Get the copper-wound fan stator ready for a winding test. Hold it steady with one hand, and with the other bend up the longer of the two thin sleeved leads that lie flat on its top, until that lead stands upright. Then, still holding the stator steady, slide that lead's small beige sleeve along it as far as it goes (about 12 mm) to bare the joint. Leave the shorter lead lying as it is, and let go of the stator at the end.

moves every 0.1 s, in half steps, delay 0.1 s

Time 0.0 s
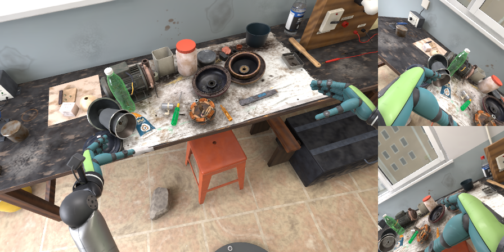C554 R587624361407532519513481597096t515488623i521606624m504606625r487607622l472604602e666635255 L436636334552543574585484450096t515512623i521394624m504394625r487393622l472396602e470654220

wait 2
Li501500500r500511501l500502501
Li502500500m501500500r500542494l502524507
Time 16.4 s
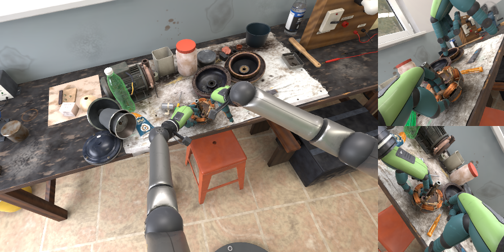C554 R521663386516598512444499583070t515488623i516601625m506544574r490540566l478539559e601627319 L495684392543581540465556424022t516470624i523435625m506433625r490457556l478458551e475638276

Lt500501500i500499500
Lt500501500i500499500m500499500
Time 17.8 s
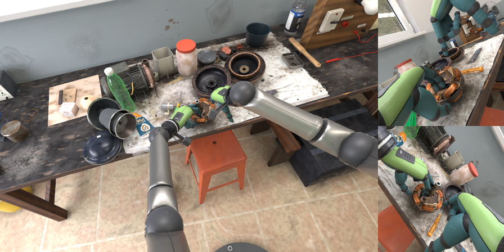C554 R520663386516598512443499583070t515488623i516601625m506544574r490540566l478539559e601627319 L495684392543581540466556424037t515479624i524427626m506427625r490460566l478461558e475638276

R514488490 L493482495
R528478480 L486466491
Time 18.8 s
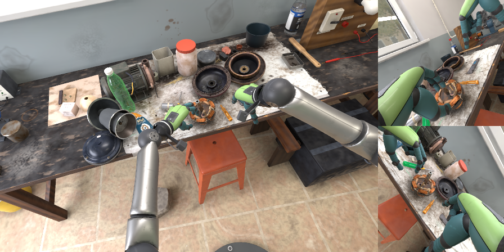C554 R540648371515598512443499582070t515488623i516601625m506544574r490540566l478539559e622629317 L492662375543581540466556424037t515479624i524427626m506427625r490460566l479461559e461644255

R517486489 L501468460
R506494496500500500500 L501474468
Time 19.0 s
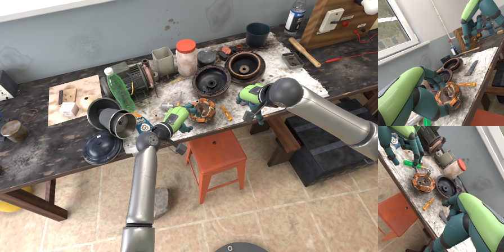C554 R542646370515598512443499582070t515488623i516601625m506544574r490540566l478539559e624628316 L493659370543581540466556424037t515479624i524427626m506427625r490460566l479461559e459645250

R500500500 L500486483
hold
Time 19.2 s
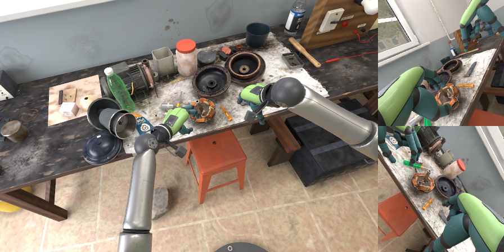C554 R542646370515598512444499583070t515488623i516601625m506544574r490540566l478539559e624628316 L493657368543581540466556424037t515479624i524427626m506427625r490460566l479461559e458645248

hold
hold
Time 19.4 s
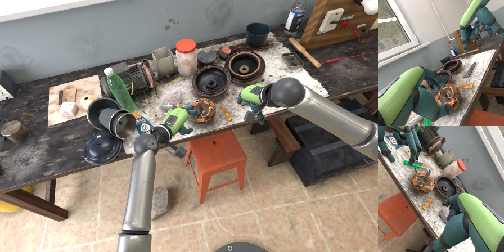C554 R542646370515598512444499583070t515488623i516601625m506544574r490540566l478539559e624628316 L493657368543581540466556424037t515479624i524427626m506427625r490460566l479461559e458645248

L500500500
hold
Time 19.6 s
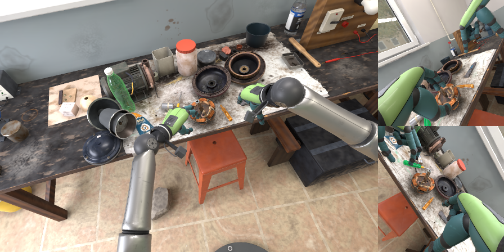C554 R542646370515598512444499583070t515488623i516601625m506544574r490540566l478539559e624628316 L493657368543581540466556424037t515479624i524427626m506427625r490460566l479461559e458645248

hold
hold
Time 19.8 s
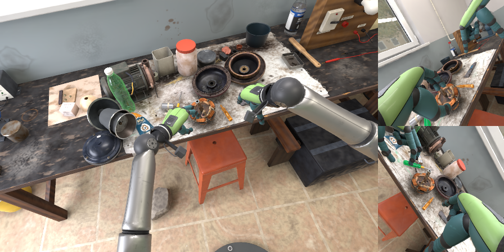C554 R542646370516598512444499583070t515488623i516601625m506544574r490540566l478539559e624628316 L493657368543581540466556424037t515479624i524427626m506427625r490460566l479461559e458645248

hold
hold
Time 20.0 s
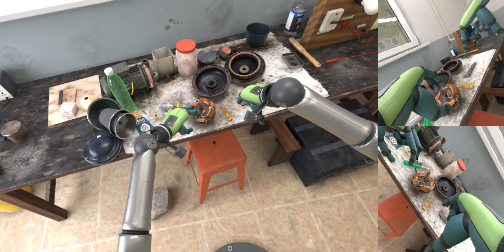C554 R542646370516598512444499583070t515488623i516601625m506544574r490540566l478539559e624628316 L493657368543581540466556424037t515479624i524427626m506427625r490460566l479461559e458645248

done
